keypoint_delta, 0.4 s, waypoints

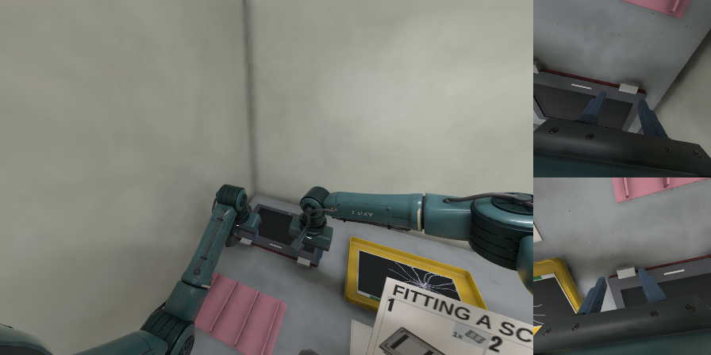R 120 517 364, 0 100 0, -93 0 38, 56. L -66 515 443, 11 96 26, -92 0 38, 56. Base. Camera 589, 0 55 84, 100 0 0

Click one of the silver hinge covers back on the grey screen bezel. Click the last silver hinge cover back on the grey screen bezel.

R502471492499501498499501498 L505474486508495517508494517
